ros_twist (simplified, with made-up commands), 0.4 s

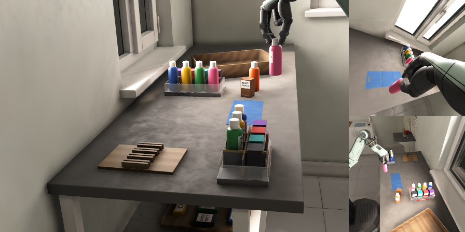R 448 -27 247, 0 -1 -100, 78 -63 1, 14, tips 20 38 148, 30 73 150, 8 71 150, -13 51 68. Base. Camera 513 1310 482, 18 -92 -34, -98 -17 -6

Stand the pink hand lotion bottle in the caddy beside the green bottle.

twist: {linear: {x: 0.053, y: 0.196, z: 0.017}, angular: {x: 0.00, y: 0.01, z: 1.24}}
gripper: {position: 0.000}
thumb: {thumb_x: 0.000, thumb_y: 0.000, thumb_z: 0.000}
index: {index_x: 0.000, index_y: 0.000, index_z: 0.000}
middle: {middle_x: 0.000, middle_y: 0.000, middle_z: 0.000}
ring: {ring_x: 0.000, ring_y: 0.000, ring_z: 0.000}
cmd_vel: {linear: {x: 0.000, y: 0.000}, angular: {z: 0.000}}
